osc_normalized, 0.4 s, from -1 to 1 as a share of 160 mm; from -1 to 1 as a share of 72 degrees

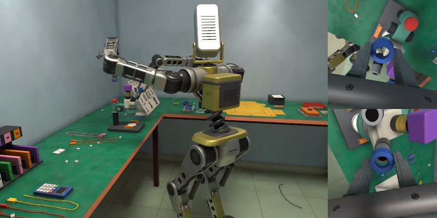R 456 177 265, 36 38 -85, 59 62 52, 35. L 475 345 342, 0 0 -100, 87 -49 0, 35. Base. Camera -917 867 540, 82 -51 -26, -53 -85 -1

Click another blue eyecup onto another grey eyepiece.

[0.004, 0.006, -0.009, 0.000, 0.000, 0.000, 1.00, 0.000, 0.000, 0.000, 0.000, 0.000, 0.000, 1.00, 0.000, 0.000, 0.000]
